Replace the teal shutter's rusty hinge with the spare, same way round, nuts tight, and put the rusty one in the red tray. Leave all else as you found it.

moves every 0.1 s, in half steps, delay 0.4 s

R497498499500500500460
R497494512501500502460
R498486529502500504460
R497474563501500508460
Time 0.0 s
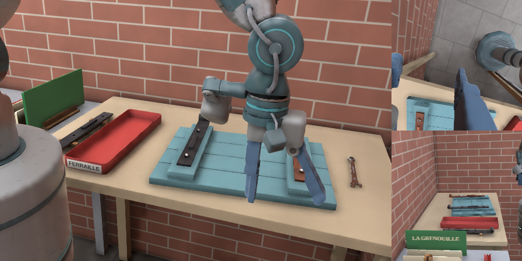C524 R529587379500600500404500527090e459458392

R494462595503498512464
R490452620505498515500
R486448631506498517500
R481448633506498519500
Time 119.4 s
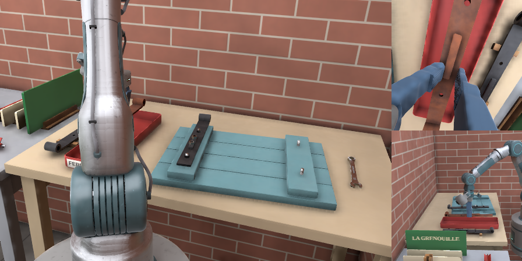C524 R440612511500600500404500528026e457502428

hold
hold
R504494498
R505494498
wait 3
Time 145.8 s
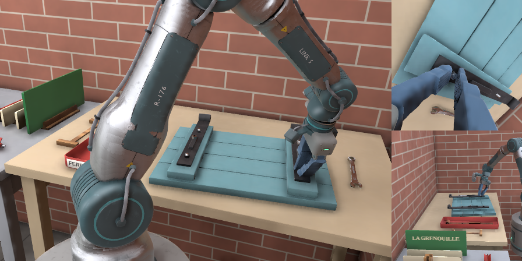C524 R573617456499595531496469595012e504501402

R500506496500562500500
R500506496501556502500
R500506496501554502500
R500506496498554501500
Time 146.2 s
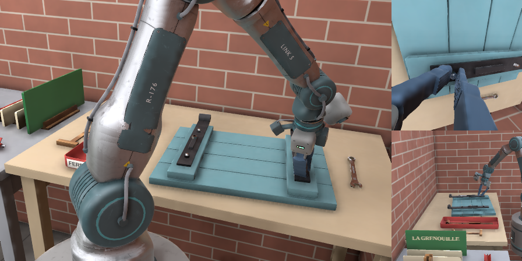C524 R574616456517595527549468581012e497498401

R499506494500554500500
R499506494500552500500
R498506495500542500500
R498506496501532502510
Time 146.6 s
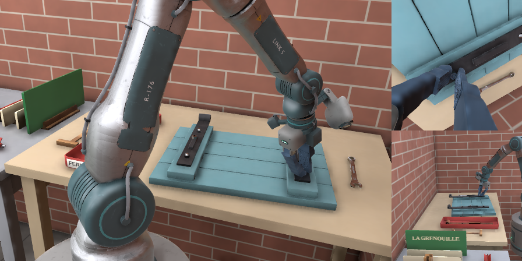C524 R575616455527595519577468555012e494497402

R498502496501518502505
R499496498
R497492497
R500484500
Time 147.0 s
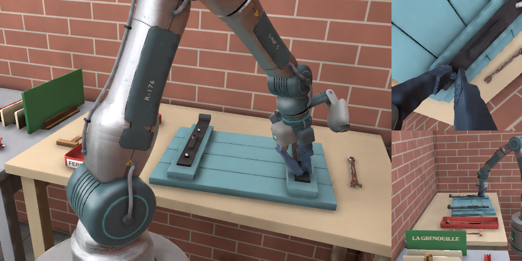C524 R575616454532594509591467526012e493497404

R500486500
hold
R497496499
hold
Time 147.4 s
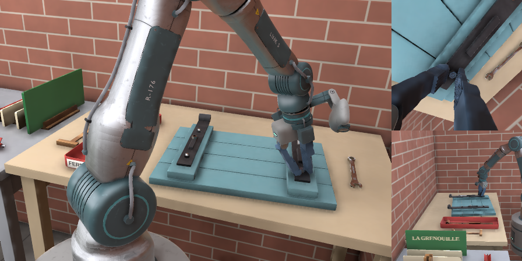C524 R575615454531595508592468522017e493497404

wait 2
R498496501491480500500
R496494502481456497500
R495490504472428497500
R494486505466408498500
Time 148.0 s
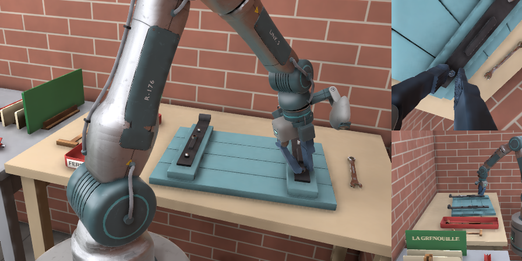C524 R575614454531595508592468522017e492497404

R493488503462398497500
R492492501460396498500
R491494500461396500500
R491494500462396504500
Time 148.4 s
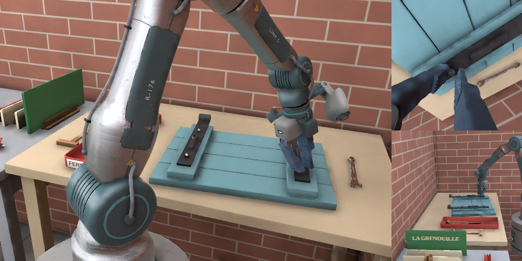C524 R575613455530595505576473559017e492497404

R490496498462396504500
R489496496463396506500
R489498496464396507500
R491498495464396507500
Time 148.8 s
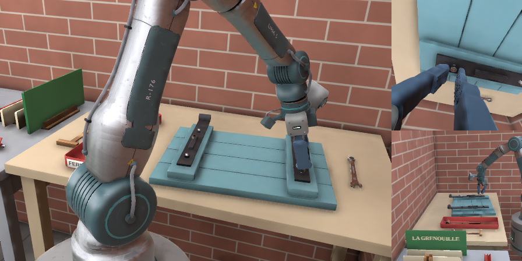C524 R574612456529596500511497599017e492497405

R492500493465396509500
R493500490465396509500
R495498489466396511500
R496496491464396514500
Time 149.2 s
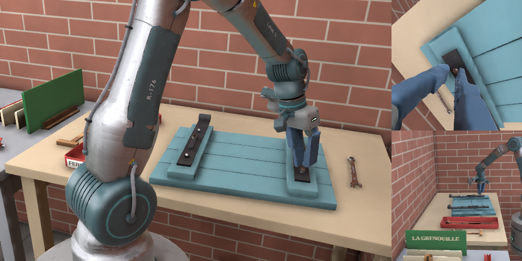C524 R572612455528596495440521577017e492498406

R499494492464396514500
R500496491465396516500
R500496491466396517500
R502498490466398517500
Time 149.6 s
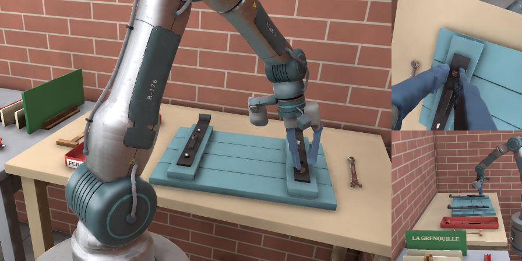C524 R571612453526596491404527507017e493498407

R503498492468398517500
R504500494467396519500
R505500496468396521500
R505504498469396523500
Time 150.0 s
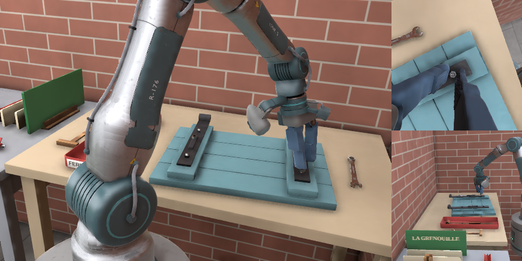C524 R572612452524596486426509433017e494498408

R506506499469396523500
R504508500469400523500
R503504501476418520500
R503502501483442516500
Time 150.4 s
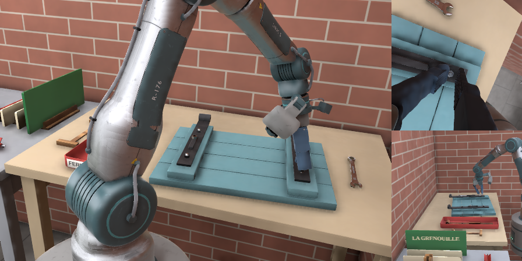C524 R573612451523595481494482402017e496499410

R500504500491468509500
R497508499
R496510500
R496508500502502499494
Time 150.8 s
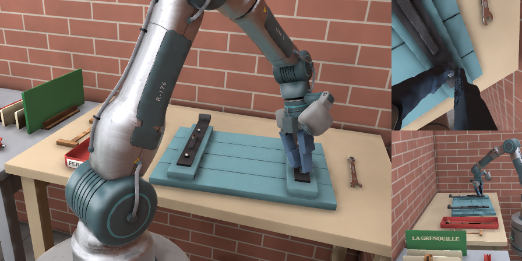C524 R574614451522595477558469425017e499501413

R496508502
R496506500
R497506499
R499506498500500500500
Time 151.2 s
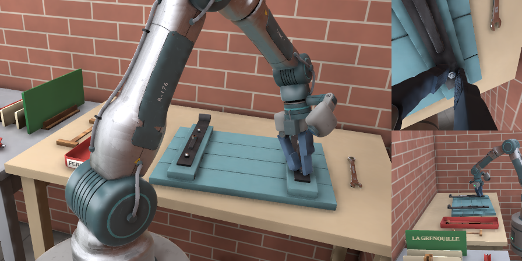C524 R574616451522595476565468431017e500502414

hold
hold
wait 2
R497506497500522500500
R496506495500546500500
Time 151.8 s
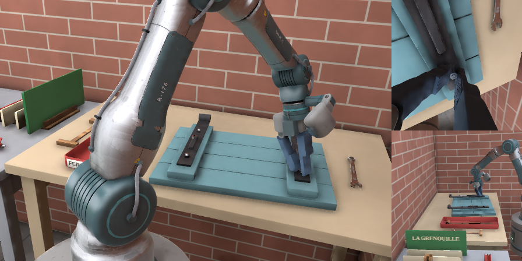C524 R574617452522595477565468431013e500502415

R493506494500574500500
R490506493500596500500
R489506496500606500500
R488506497500608500500
R488506499500608500500
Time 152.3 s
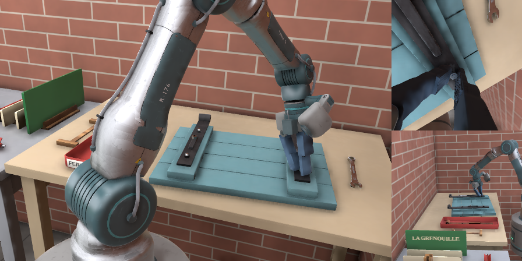C524 R574617452517595472548468419013e502503416

R489506500500608500500
R490504502500606500500
R491504504500606500500
R492504506500608500500
